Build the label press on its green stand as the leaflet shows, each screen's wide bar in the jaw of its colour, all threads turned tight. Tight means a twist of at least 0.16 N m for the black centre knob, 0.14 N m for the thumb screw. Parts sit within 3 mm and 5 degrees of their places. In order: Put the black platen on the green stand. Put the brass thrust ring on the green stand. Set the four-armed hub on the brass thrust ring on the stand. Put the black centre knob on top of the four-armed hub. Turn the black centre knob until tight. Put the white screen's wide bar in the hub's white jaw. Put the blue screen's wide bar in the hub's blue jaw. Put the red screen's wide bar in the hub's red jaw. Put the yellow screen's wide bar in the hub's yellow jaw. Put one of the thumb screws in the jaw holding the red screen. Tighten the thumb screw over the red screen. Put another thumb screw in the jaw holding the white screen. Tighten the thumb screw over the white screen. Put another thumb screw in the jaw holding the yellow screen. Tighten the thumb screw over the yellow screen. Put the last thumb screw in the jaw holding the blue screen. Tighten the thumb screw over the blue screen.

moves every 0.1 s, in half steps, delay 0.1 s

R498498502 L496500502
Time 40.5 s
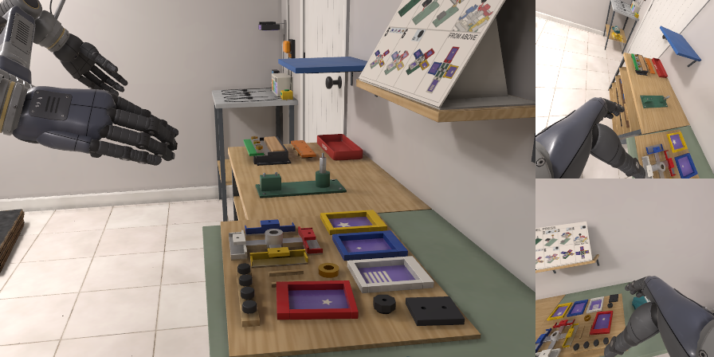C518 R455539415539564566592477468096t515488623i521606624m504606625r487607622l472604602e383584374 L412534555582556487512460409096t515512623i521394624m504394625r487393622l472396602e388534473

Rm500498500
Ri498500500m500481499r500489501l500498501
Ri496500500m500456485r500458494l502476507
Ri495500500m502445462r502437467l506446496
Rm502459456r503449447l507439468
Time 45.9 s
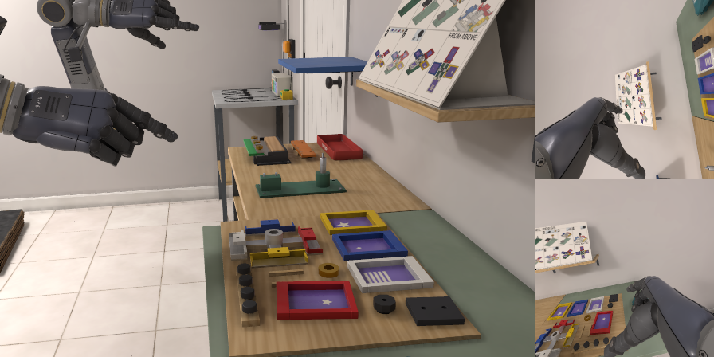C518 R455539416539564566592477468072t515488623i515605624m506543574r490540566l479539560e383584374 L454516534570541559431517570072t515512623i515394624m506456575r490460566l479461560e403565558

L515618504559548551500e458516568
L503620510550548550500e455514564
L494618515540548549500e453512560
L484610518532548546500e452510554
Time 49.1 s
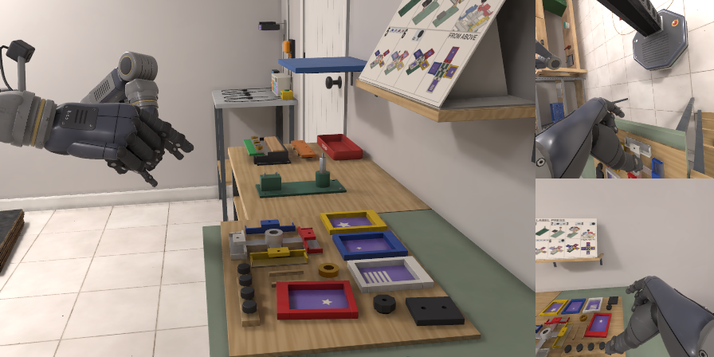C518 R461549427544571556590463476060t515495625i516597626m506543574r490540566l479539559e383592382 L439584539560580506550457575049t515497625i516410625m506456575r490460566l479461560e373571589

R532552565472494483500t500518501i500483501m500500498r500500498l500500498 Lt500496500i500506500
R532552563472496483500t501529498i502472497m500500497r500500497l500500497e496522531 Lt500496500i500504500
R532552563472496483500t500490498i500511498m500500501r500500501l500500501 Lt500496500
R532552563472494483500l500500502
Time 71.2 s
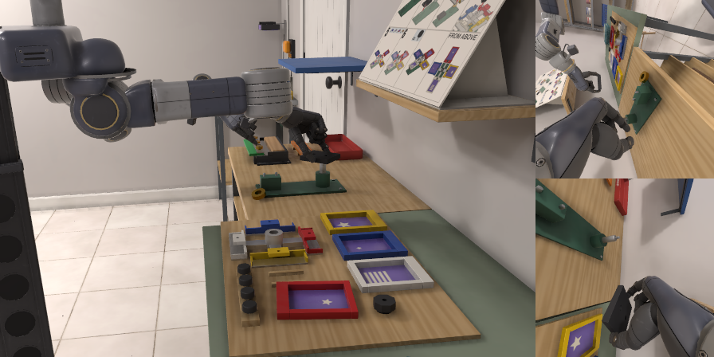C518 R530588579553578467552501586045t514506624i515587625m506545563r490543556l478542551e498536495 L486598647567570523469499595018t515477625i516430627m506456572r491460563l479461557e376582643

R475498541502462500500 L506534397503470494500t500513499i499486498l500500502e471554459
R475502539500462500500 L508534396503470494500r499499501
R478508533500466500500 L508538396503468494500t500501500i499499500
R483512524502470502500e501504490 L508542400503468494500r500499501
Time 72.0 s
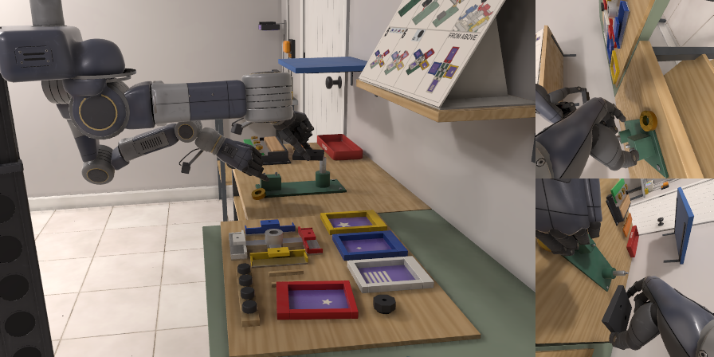C518 R524591591561579490515501599045t514506624i515587625m506545563r490543556l478542551e498537493 L490614610557564552433500574037t515489624i515418625m506456574r490460566l479461559e373606616

L498510486
hold
Rt499521499i502480499 L498500502
hold
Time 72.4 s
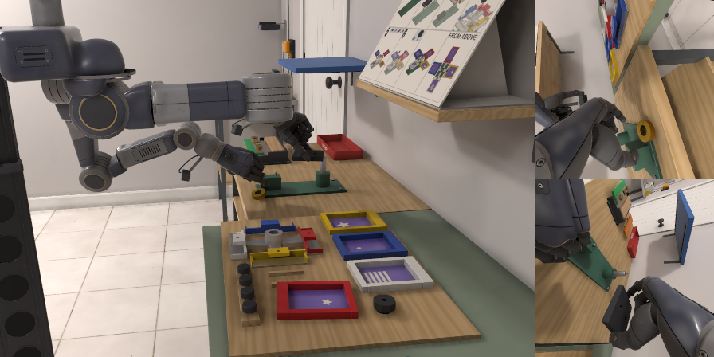C518 R524591591561579490515500599045t514506624i515587625m506545563r490543556l478542551e498537493 L490615608556563553431500572036t515489624i515418626m506456574r490460566l479461559e373608613

hold
hold
Rt502521498 L498500500
R496498500 L498500502
hold
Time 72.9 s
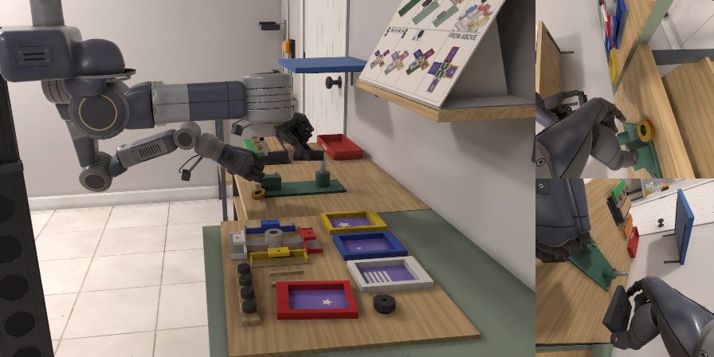C518 R524591591561579490515500599045t512506624i515587626m506545563r490543556l478542551e498537493 L490615608556563554431500572036t515489624i515418626m506456574r490460566l479461559e373607613

hold
hold
Rt503520499 L498504498
L498512498
L498522498
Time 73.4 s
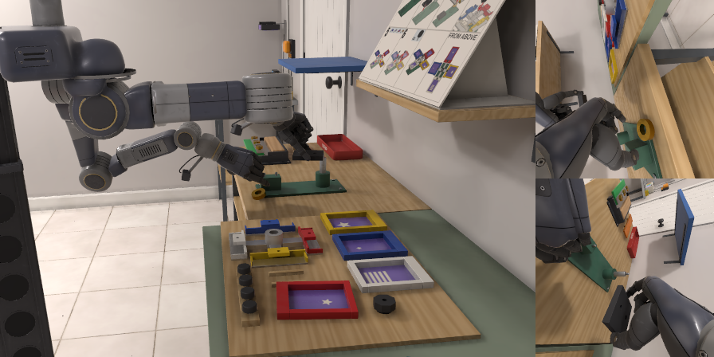C518 R524591591561579490515500599045t514506624i515587626m506545563r490543556l478542551e498537493 L490616608556563554431500572036t515489624i515418626m506456574r490460566l479461559e373608613

L498528498500500498500
L498530500
L498528500t500496500i500504500
L498518498t500495500i500505500
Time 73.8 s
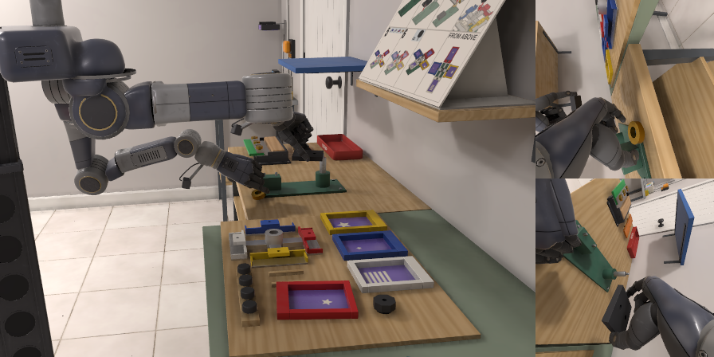C518 R524591591561579490515500599045t515506624i515587626m506545563r490543556l478542551e498537493 L490622608557563553431500572036t515489624i515418626m506456574r490460566l479461559e370609609

L498510498i500505500
Lt500496500i500506500
Lt500496500i500506500
Lt500496500i500506500
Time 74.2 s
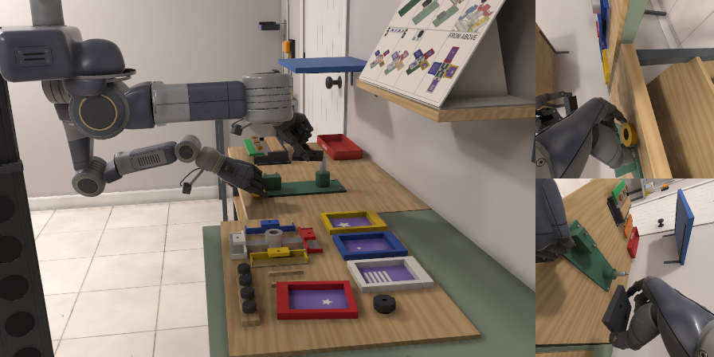C518 R524591591561579490515500599045t515506624i515587626m506545563r490543556l478542551e498537493 L490624608557563553431500572027t515483624i515425626m506456574r490460566l479461559e370610608

Lt500496500i500506500
Lt500496500i500506499
Lt500499500i500503499
Lt500494499i501508498m500500499r500500499
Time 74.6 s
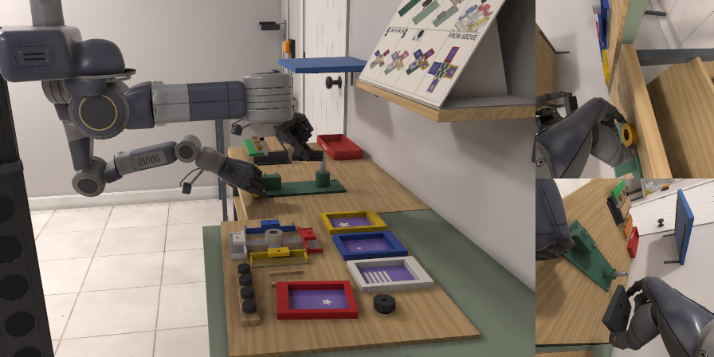C518 R524591591561579490515500599045t515506624i515587626m506545563r490543556l478542551e498537493 L490624608557563553431500572023t515481624i515430626m506456574r490460566l479461559e370610608

L498496500t501487498i502513497m500500497r500500497l500500497
L498490500t501484497i502516496l501500497
L498480498m500500497r500500497
L498472498t501483496i502516496m500500497r500500497l501499498
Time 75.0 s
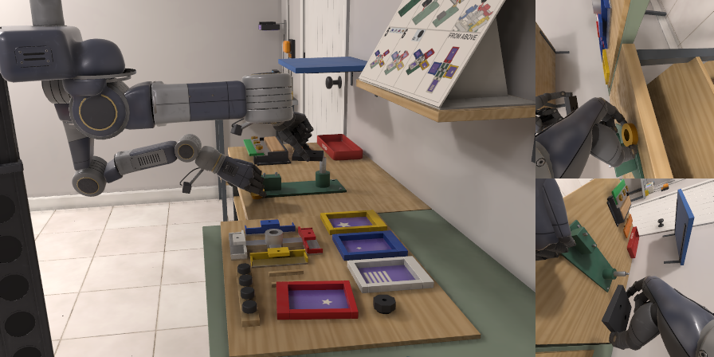C518 R524591591561579490515500599045t515506624i515587626m506545563r490543556l478542551e498537493 L489623608556563553431500572021t515480624i515431625m506456572r490460563l479461557e370609609

L498460500m500500497l500500498
L497448504m500500497r500500497l500500498
L496442517500504504500m500500497r500500497l500500498
R498498500 L496440533499512506500
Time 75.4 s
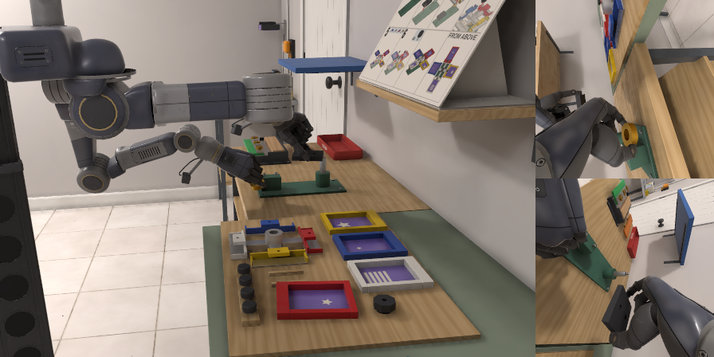C518 R524591591561579490515500599045t515506624i515587626m506545563r490543556l478542551e498537493 L489614609556563553431500573021t516479624i515431625m507456568r490460560l479461554e374606616

R493502507500498500500 L496444553497520508500t500485497m500500497r500499498l500499498
R484508516500496500500 L493452573495524513500
R470518532500492500500 L493462588494528515500
R457526548500488500500 L493468594492530515500m500499498r500499499l500499499
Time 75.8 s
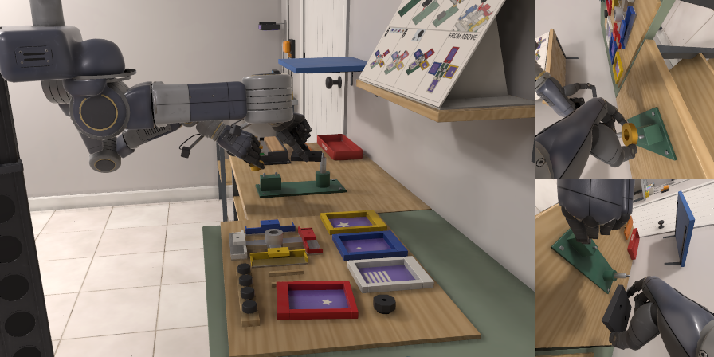C518 R522592594561579492513500599045t515506624i515587626m506545563r490543556l478542551e498539496 L488603622558569543443496582021t515479624i515431625m507456565r490459558l478460552e376592635

R449534559500484500500e492518553 L494470595492530515500
R443538565502482500500 L493470594492530515500
R440538568502480500500 L493468592492530515500t501484497r499499499l500499499
R440538568500480500500 L495466587494530513500
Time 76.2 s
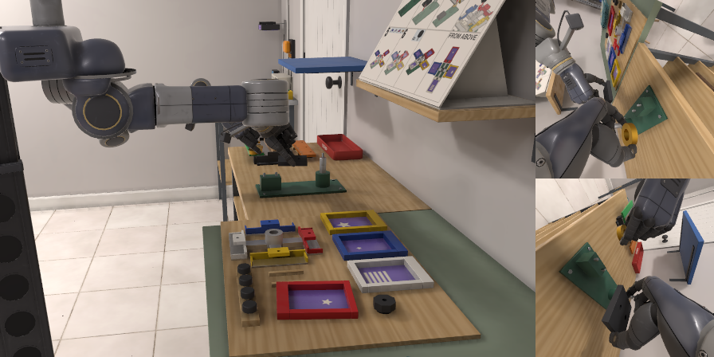C518 R510600608561579499501500600045t515506624i515587626m506545563r490543556l478542551e495544508 L487598643557578526464496593021t515479624i515431625m507455563r490459557l478459551e381577646

R445534561500482500500e479520561 L496468579495528513500
R452530552502486500500e480516551 L496472567495522511500
R466520536502488500500 L498480547497516508500
R478512521 L497488527499510506500
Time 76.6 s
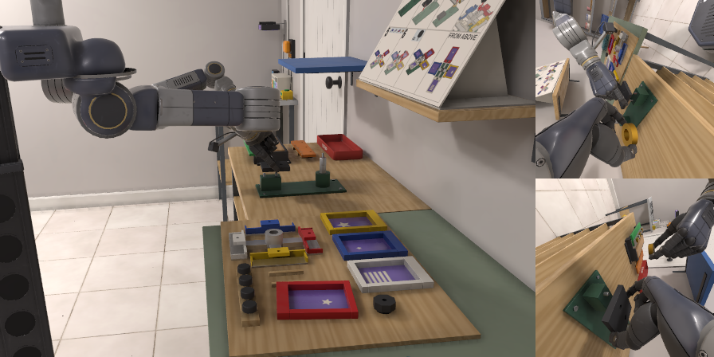C518 R499608621561579507489500599045t515506624i515587626m506545563r490543556l478542551e491548518 L486592659554583511482499598021t515479624i515431625m507455563r490458556l478458551e391564650

R489504507 L499492510
R496500500502498500500
hold
R500498496
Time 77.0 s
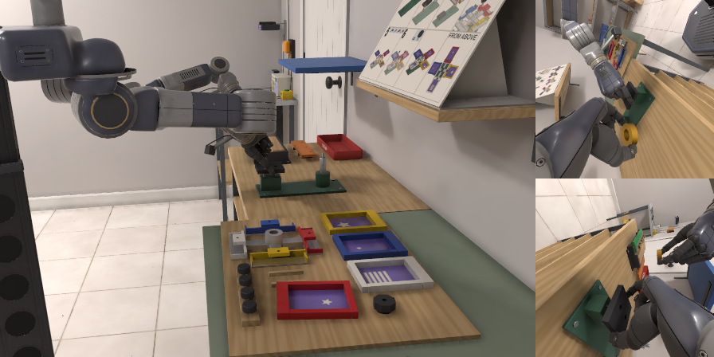C518 R498609623561579509486500599045t515506624i515587626m506545563r490543556l478542551e491549519 L486591661553584509486499599021t515479624i515431625m507455563r490458556l478458551e393562650

hold
hold
L498498496
R500498496 L497498494
hold
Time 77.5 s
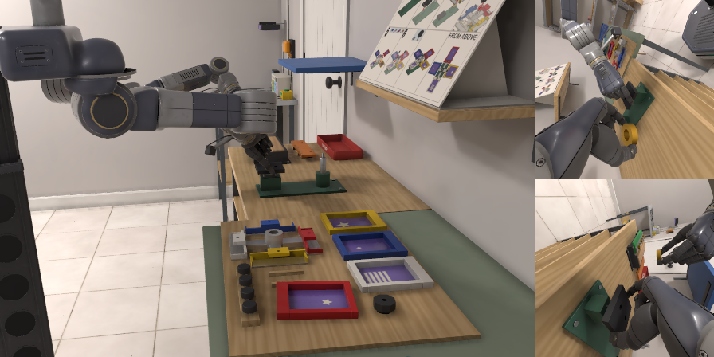C518 R498609623561579509486500599045t515506624i515587626m506545563r490543556l478542551e491549519 L486591661553584509485499599021t515479624i515431625m507455563r490458556l478458551e393563650

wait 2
R500500496
R500504496500502500500
R502508496
R500510496
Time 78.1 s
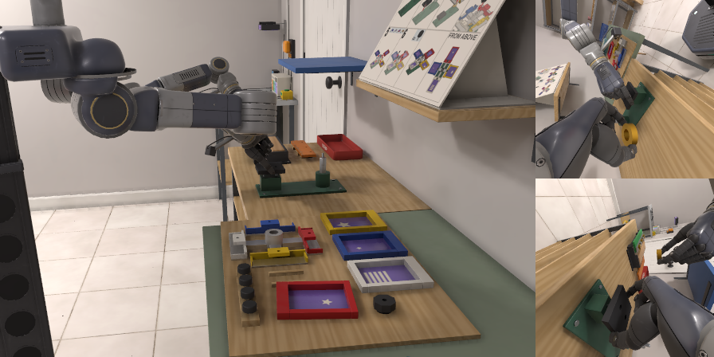C518 R498610623561579508487500599045t515506624i515587626m506545563r490543556l478542551e491550519 L486591661553584509485499599021t515479624i515431625m507455563r490458556l478458551e393563650

R500510496
R498510496
R498508496
R498508498
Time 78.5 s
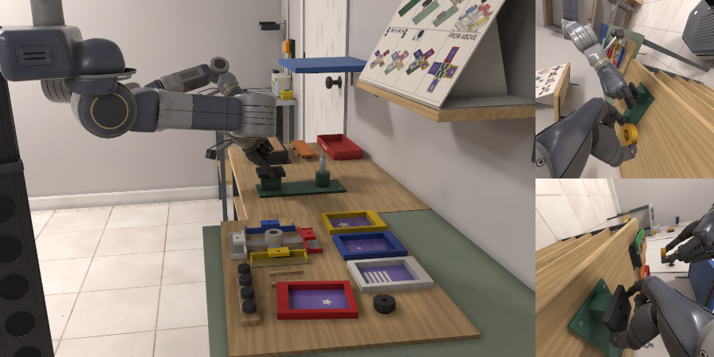C518 R498612623561579508487500599045t515506624i515587626m506545563r490543556l478542551e490552519 L486591661553584509485499599021t515479624i515431625m507455563r490458556l478458551e393563650

R500506498
hold
hold
Rt502521499
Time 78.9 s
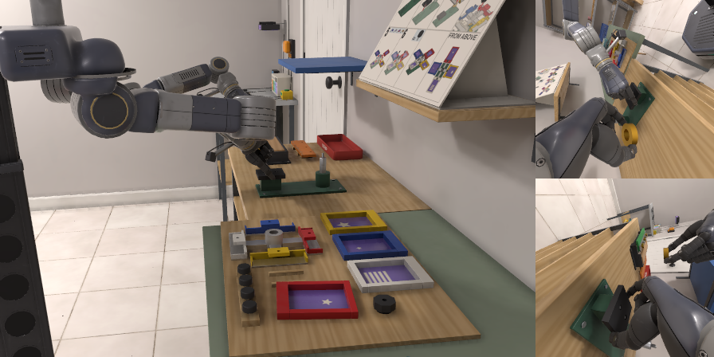C518 R498613623561579508487500599045t514506624i515587625m506545563r490543556l478542551e490552519 L486591661553584509485499599021t515479624i515431625m507455563r490458556l478458551e393563650

Rt502516500i502486500m500499504
Rt502504502i503497502m499499526r500499502l500500501
Rt502495502i506512501m498519552r500498504
Rt501488500i507516499m500553555r500499505l501498505
Rt500484497i505512498m501561534r500498507l501498504
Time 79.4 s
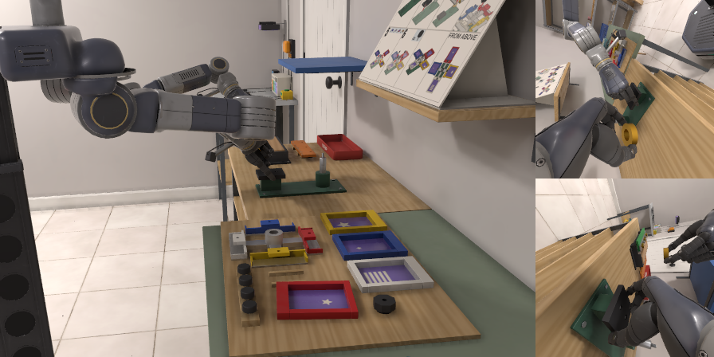C518 R498614623561579508487500599064t516501626i521598626m505561615r490542559l478541553e490552519 L486591661553584509485499599021t515479624i515431625m507455563r490458556l478458551e393563650

Rt499487497i503508498
R498508496500500500500m502529502r500499504l500500502
Rm501510499l500500502
Rm500503500r500500502
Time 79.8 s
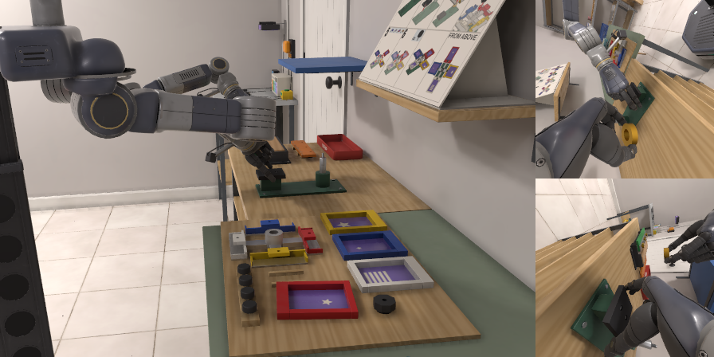C518 R498614623561578509487500599096t515488623i523606624m506607625r490540565l478540557e490553519 L486591661553584509485499599021t515479624i515431625m507455563r490458556l478458551e393563650

Rl500500502 L499494494
R500494496 L507488491500496500500
R500490498m500499500l500500502 L516478484500492500500
R500482498 L531464476500486500500
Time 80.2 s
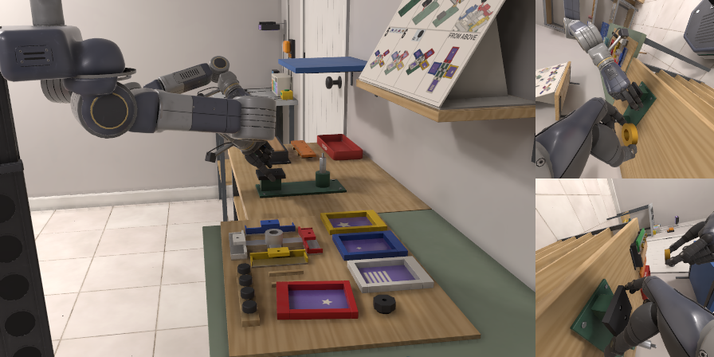C518 R498613623561578509487499599096t515488623i523606624m506607625r490540566l478540559e490552519 L488589660552585510483499598021t515479624i515431625m507455563r490458556l478458551e394562650

R500474496 L544454466502480500500
R501462494e505476495 L559452457502476500500
R503452490502502502500t500505501i500492501m500495500e507470491 L570460449500472500500e539476493
R507450475508506503500t500512501i500485501m500488500e515478472 L580474444500470500500e545478486
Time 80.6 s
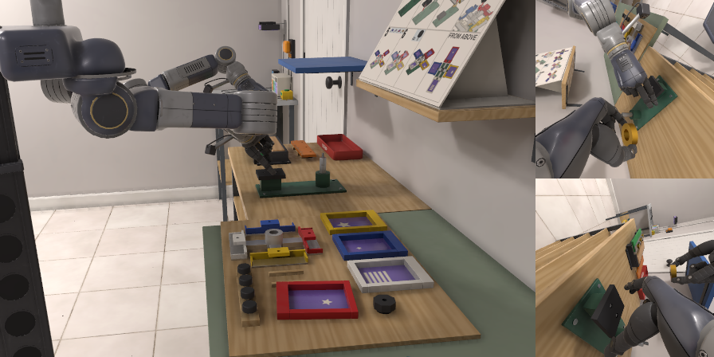C518 R498605622561579509487499599096t515489623i523604625m506605625r490540566l478539559e492547518 L500580652549585520466498594021t515479624i515431625m507455563r490458556l478458551e400558649

R513456458515510504500t500511501i500486500m500487500 L584486441500470498500e552484482
R521462439519512508500t500513500i500489500m500488500 L585494439500472498500e557486475
R525468424523514509500t500512500i500488500m500488500 L585500439502470500500e563484468
R526470416528518511500t500512500i500494500m500488500 L582512444502470500500e562490462
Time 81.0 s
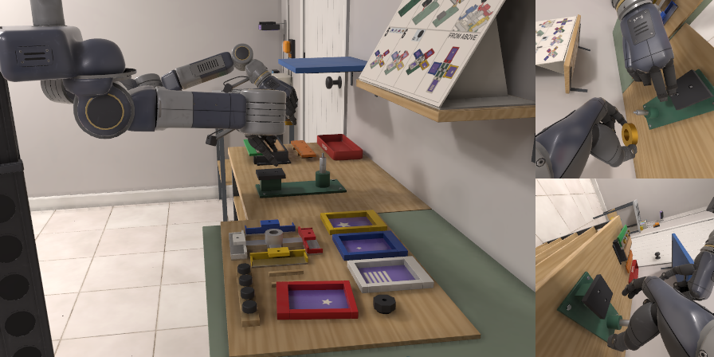C518 R503597611558580515496485599067t515505624i523586625m506589625r490540566l478539559e496548502 L519579640544585530446498584021t515479624i515431625m507455563r490458556l478458551e412554644

R526472414529518511500t500506500i500495500m500495500 L574528449500470498500e554494463
R528474414528518511500t500504500i500497500m500495500 L563548456500470498500
R528476414528518511500t500501500i500499500m500499500 L552564463502472500500
R526474416528518511500t500506500i500497500m500496500r500500499l501500499 L541570471502474500500
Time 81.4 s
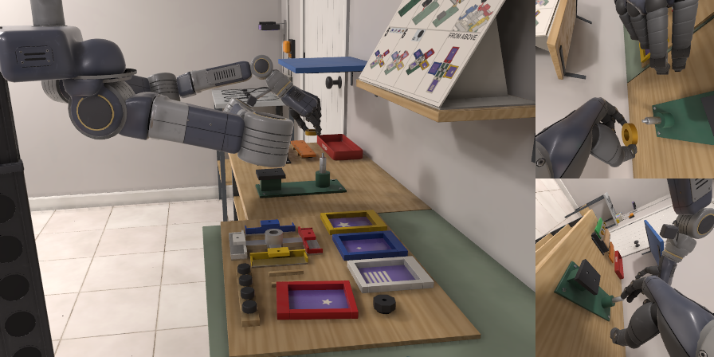C518 R509591592554581525512464593054t515512624i523580625m506581625r490540566l478539559e495558478 L533588631536585539429498570021t515479624i515431625m507455563r490458556l478458551e422555636

R526474416528518511500t500502500i500499500m500498500r499500500l501500500e464542400 L532564478500478500500
R526474414528518511500t500506500i500496500m500496500r500500499e454540405 L520548485500486500500
R526476416528518511500t500499500i501500500m500499500r500500501e447540412 L511528491502492500500
R523478427525516509500t500499500m500501500 L502512496
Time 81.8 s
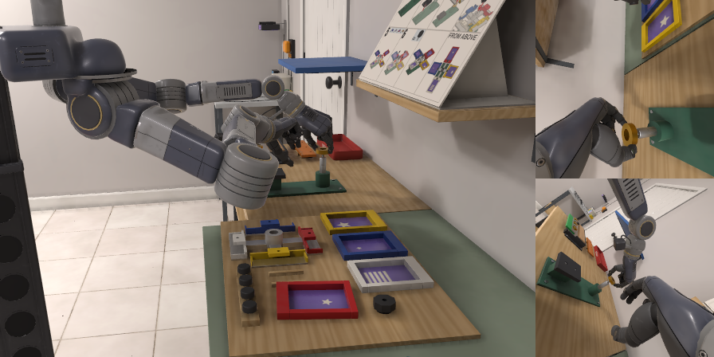C518 R515586574551579535527447580046t515516624i524578625m506578625r490540566l479539559e485567457 L539599627531585543421498561021t515479624i515431625m507455563r490458556l478458551e427557630

R519482439519512508500i500501500 L498502500500498498500
R511486458513508506500m500501500
R505492477508506503500
R503496490
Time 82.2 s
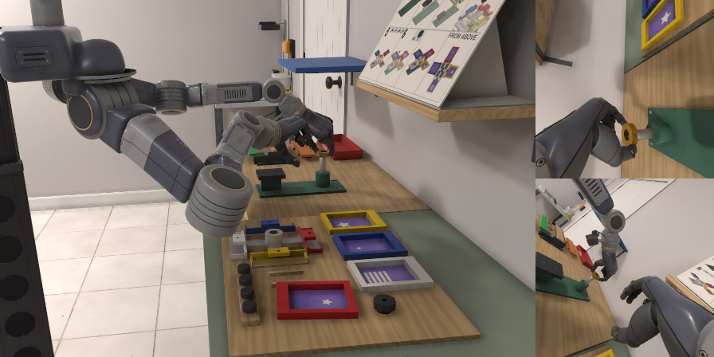C518 R518583565550577540535440571050t515514624i524579625m506580625r490540567l479539559e477572447 L539599627531585543421498561021t515479624i515431625m507455563r490458556l478458551e427558630

hold
hold
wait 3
R496500502 L496498500
hold
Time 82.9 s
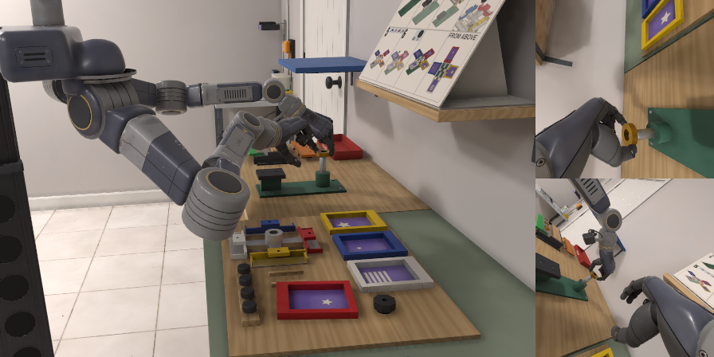C518 R518583564550577540535439571050t515514624i524579625m506580625r490540567l479539559e476572447 L539599627531585543421498561021t515479624i515431625m507455563r490458556l478458551e427558630

R496500502
hold
hold
L496498500
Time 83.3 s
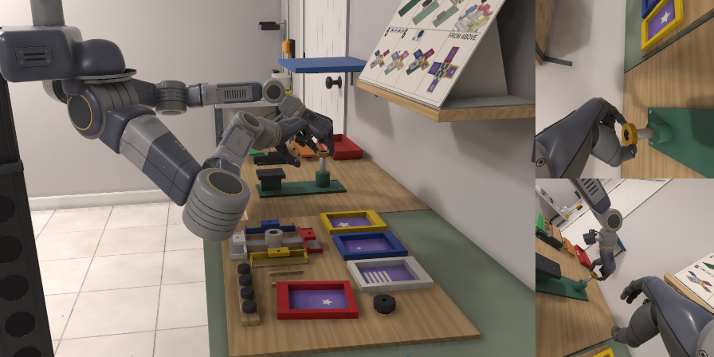C518 R518583565550577540536439571050t515514624i524579625m506580625r490540567l479539559e477573448 L539599628531585543421498561021t515479624i515431625m507455563r490458556l478458551e427558630

L496502502
L497506504500498502500
L496508502
L498508500
L498510500
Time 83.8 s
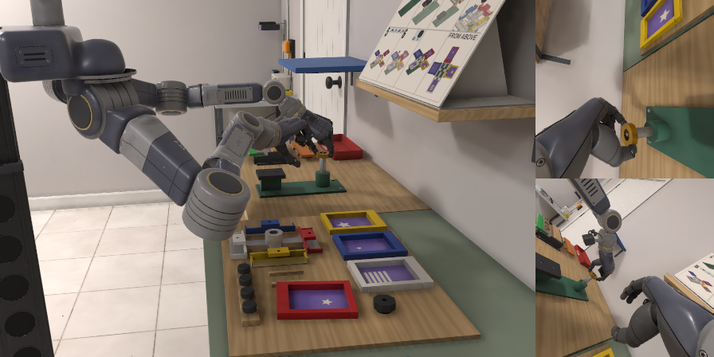C518 R518583565550577540536439571050t515514624i524579625m506580625r490540567l479539559e477573448 L539601628530585543420497560021t515479624i515431625m507455563r490458556l478458551e427559630

L498510500
L496510498
L498510500
L498510500
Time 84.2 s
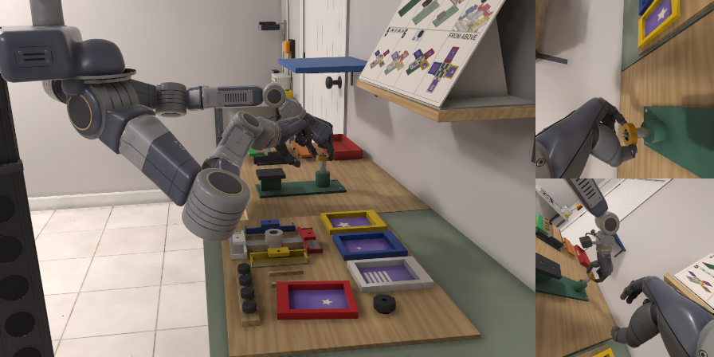C518 R518583565550577540535439571050t515514624i524579625m506580625r490540567l479539559e477573448 L539604628530585544420497560021t515479624i515431625m507455563r490458556l478458551e427560629

L498510500
L498512500t501483496i502515496r500499499
L498510502
L498510502
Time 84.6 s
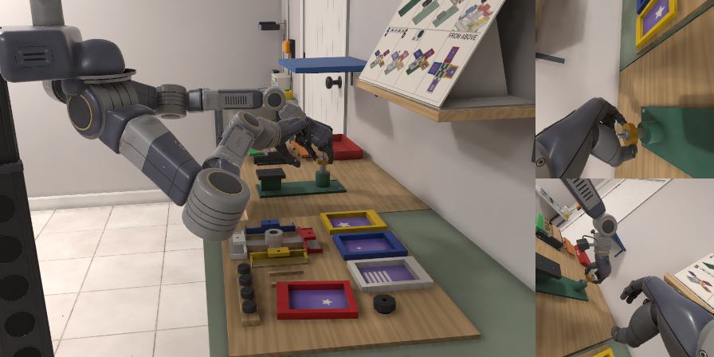C518 R518583565550577540535439571050t515514624i524579625m506580625r490540567l479539559e477573448 L539606628530585543420497560021t516480624i515431625m507455563r490458556l478458551e427561629

L498510500
L498510500
L498510500
L498510500
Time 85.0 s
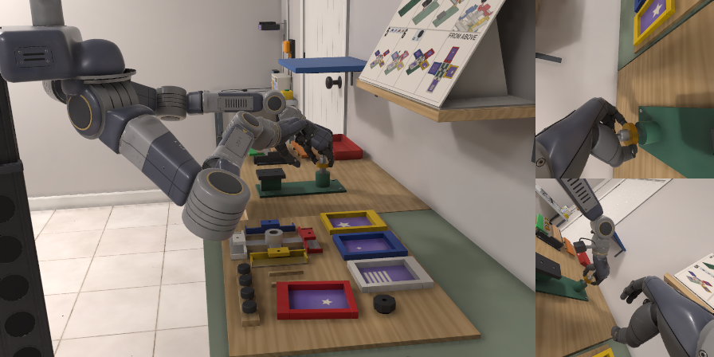C518 R518583565550577540535439571050t515514624i524579625m506580625r490540567l479539559e477573448 L539609628530585544420497560021t516480624i515431625m507455563r490457556l478458551e427562628

L498510500
L498510500
L498510500
L498510500
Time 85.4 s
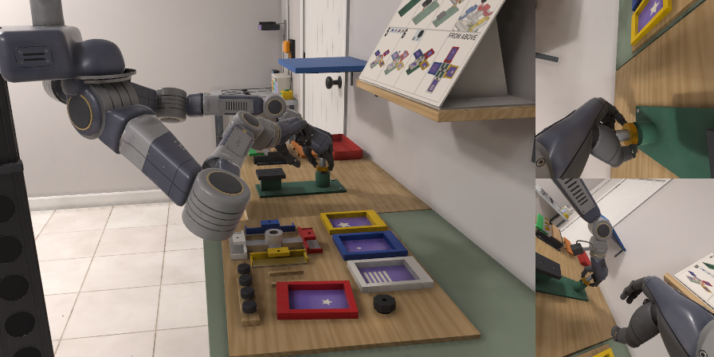C518 R518583565550577540535439571050t515514624i524579625m506580625r490540567l479539559e477573448 L539611628530585544420497560021t516480624i515431625m507455563r490457556l478458551e427563627

L496510500
L496514500
hold
L498498500
